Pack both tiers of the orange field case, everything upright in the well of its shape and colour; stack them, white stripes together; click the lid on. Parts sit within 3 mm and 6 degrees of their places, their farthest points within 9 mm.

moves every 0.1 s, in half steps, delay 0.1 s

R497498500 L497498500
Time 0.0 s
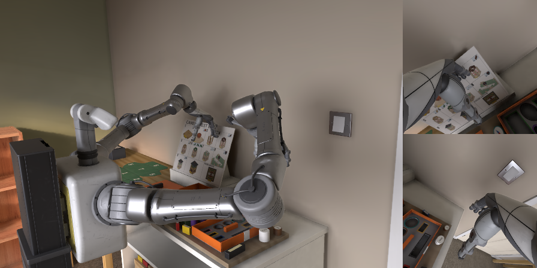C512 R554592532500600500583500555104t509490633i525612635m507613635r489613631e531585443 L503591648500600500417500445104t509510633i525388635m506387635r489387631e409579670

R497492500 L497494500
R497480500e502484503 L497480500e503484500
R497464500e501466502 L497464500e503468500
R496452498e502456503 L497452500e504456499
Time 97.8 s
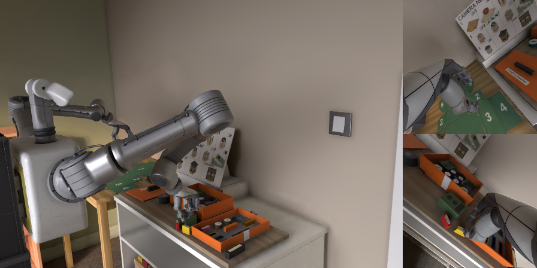C512 R482647552500600500570500571004t516536633i517564634m507547579r489544570e506538486 L395608698500600500417500445054t513484634i525414635m506414635r489413631e294549646

R500512497t499495502i499506502m500500502r500500502
Rt498490503m500500502
R502500499i498510503m500500502
Rm500500502
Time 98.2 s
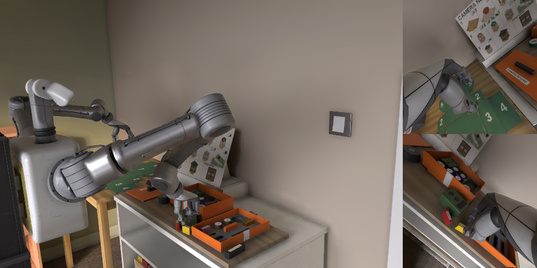C512 R482649552500600500570500572006t516535634i517567635m507547578r489544571e507540485 L395608699500600500417500445054t513484634i525414635m506414635r489413631e294549646

hold
hold
R498508497500498500500
R496516498500496500500
R498520497
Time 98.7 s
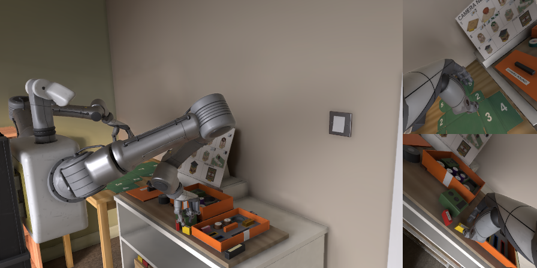C512 R482650552500600500569500572009t516533634i517568636m507547580r489544571e507541485 L395608699500600500417500445054t513484634i525414635m506414635r489413631e294549646

R499518496t500502500i500498500
R500512497t501505500i501495500
hold
Rt501505500i501495500
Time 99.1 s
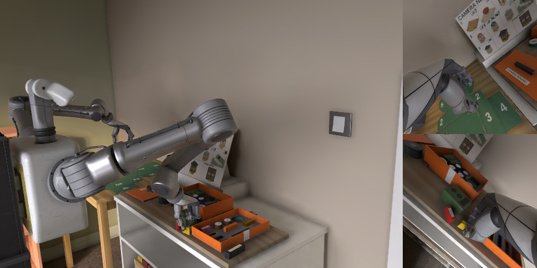C512 R482653552500600500568500573006t516534634i517566636m507547580r489544571e508544487 L395608699500600500417500445054t513484634i525414635m506414635r489413631e294549646

Rt501504500i500495500
Rt500502500i500496500
Rt500504498i500495498m500500499
Rt501510497i502490496m500500497r500500497
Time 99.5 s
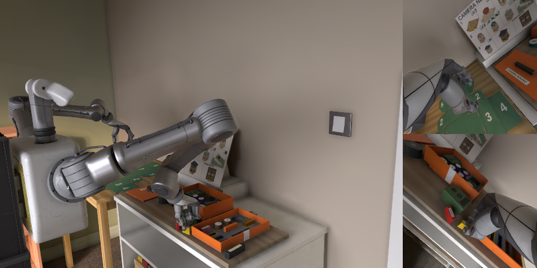C512 R481653552500600500568500573001t516538635i517563636m507547580r489544571e508544487 L395608699500600500417500445054t513484634i525414635m506414635r489413631e294549646

R499498498t501515495i502487495m500500496
R499486498t501514495r500500497
R499472498t501515495i502487495m500500497r500500497
R499452496t501514496m500500497r500500497
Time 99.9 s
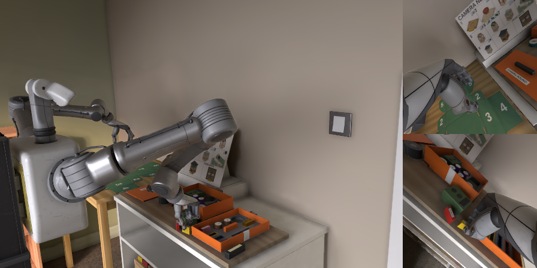C512 R481652552500600500568500573000t517539634i517561635m507547577r489544568e508543487 L395608699500600500417500445054t513484634i525414635m506414635r489413631e294549646

R502438496500504500500t501513496i503486495m500500497r500500497e477446477
R511444492500526500500t501514496m500500497r500501497e480456490
R522460486500548500500t501514495m500500497r500501497e490476503
R528476484500560500500t501514495i501486495m500500497r500501497e495492519
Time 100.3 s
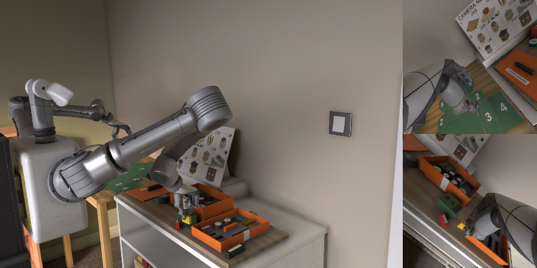C512 R482641551500600500574500567000t517539634i518561635m507548573r489544564e504534482 L395608699500600500417500445054t513484634i525414635m506414635r489413631e294549646

R529486483500564500500t501514496m500500497r500501497e497498530
R528492481500564500500t501513496m500500497
R527496482499564498500t501513496m500501498r499501499
R527498482499564498500t501514495m500501498
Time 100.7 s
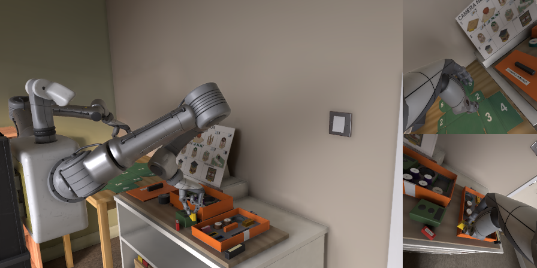C512 R489638548499600501596500527000t517539634i517561635m507548569r489546561e504533486 L395608699500600500417500445054t513484634i525414635m506414635r489413631e294549646

R528500484499564498500t501514495
R529502483500564500500t501514495e503514523
R528504481500562500500t501514496e503514520
R528506481499562498500t501514496
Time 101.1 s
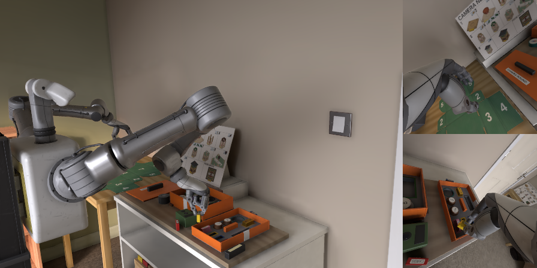C512 R495638545500600501598500479000t517539634i517561636m507549568r488546561e504536491 L395608699500600500417500445054t513484634i525414635m506414635r489413631e294549646

R528508481499562498500t501514496
R529514483500562500500t501514495
R528518484500560500500t501514495
R519530488500544500500t501514495
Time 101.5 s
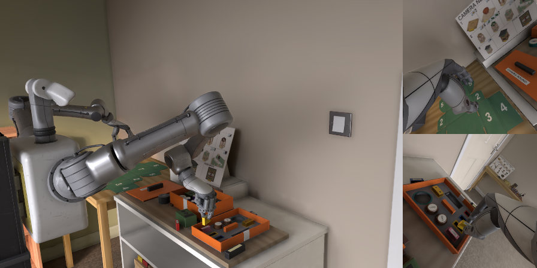C512 R501640541500600500578500437000t517539634i517561636m507549568r488546561e506540493 L395608699500600500417500445054t513484634i525414635m506414635r489413631e294549646

R511538492500526500500t500514495
R504532495t500514495
R499522496500502500500t500514495
R498512497t500514495
